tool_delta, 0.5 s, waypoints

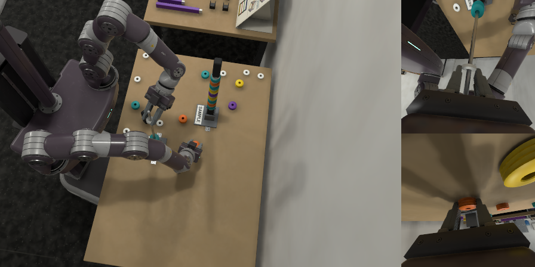R 39 1549 577, 28 71 64, -92 0 39, 37. L -142 1239 562, -42 70 -58, 81 1 -58, 30. Base. Camera 1568, 4 93 38, 100 -4 0

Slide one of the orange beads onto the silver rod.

R500500500500500500491 L585500584499501500490 B500500500
